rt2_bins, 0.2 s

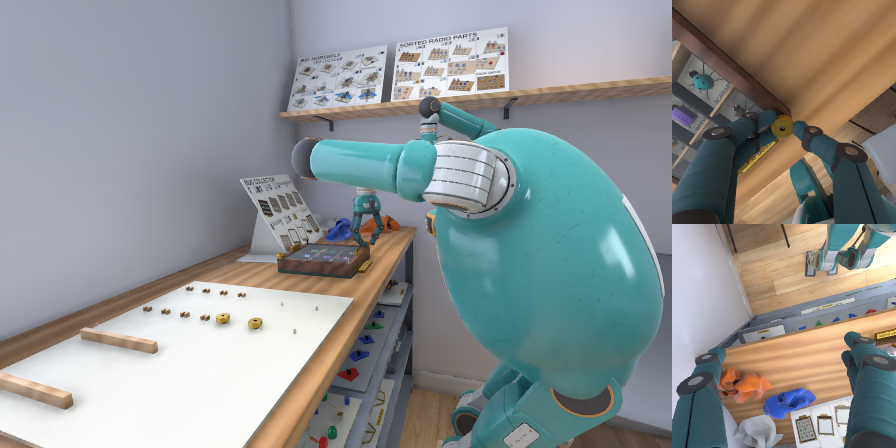R 291 -359 245, 0 0 -100, 0 100 0, 126, tips 0 -75 146, 12 74 147, -12 74 147. L 408 -103 60, 0 0 -100, -63 -77 0, 16, tips 0 17 145, 12 -16 147, -12 -15 146. Base. Camera -43 822 299, 51 -84 -17, -86 -52 -3

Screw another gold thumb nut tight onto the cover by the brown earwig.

0 128 128 128 128 128 128 0 128 128 128 128 128 128 128 128 128 128 129 128 128 128 48 252 128 128 128 128 128 128 128 128 128 128 128 128
